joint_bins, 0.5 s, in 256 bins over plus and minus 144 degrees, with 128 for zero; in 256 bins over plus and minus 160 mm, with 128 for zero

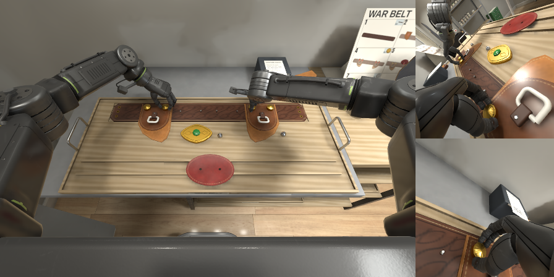R joints 82 36 -105 93 43 -70 95, 592 -171 33, -1 0 -100, 92 -38 -1, 24, tips 13 20 104, 20 57 105, 6 57 105, -8 36 47, -18 35 43. L joints 74 30 -88 52 121 -70 -86, 593 160 32, 1 -1 -100, 13 99 -1, 23, tips 14 -21 105, 20 -56 105, 5 -57 105, -9 -36 47, -18 -36 43. Torso joints 797. Base. Head 0 58. Camera 125 0 552, 53 0 -85, 0 -100 0

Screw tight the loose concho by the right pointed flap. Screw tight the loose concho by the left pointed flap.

131 134 125 127 138 150 95 119 128 122 128 128 133 128 128 133 128 128 127 132 128 127 131 132 138 119 149 113 154 171 124 128 135 128 128 121 128 128 122 128 128 129 132 128 129 130 127 128 128 128 128 128
